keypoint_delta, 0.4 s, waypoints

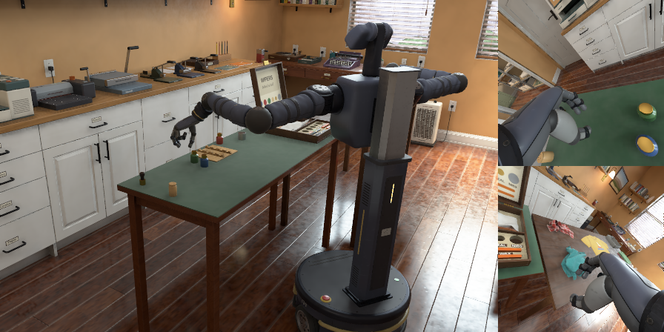R 680 527 2388, -4 98 17, -23 -18 96, 39, tips 15 20 124, 24 74 126, 7 74 125, -10 40 66, -21 39 59. L -255 605 1767, -4 100 0, 100 4 -4, 31, tips 15 -24 125, 24 -70 126, 6 -70 125, -10 -40 66, -21 -39 60. Base. Camera 1510, 1 37 93, 100 -3 0

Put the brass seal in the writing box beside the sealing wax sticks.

R500500500499499504501501496t500500500i500500500m500500500r500500500l500500499 L391508394501502507493500491t500500500i500500500m500499500l500500500 B500500500
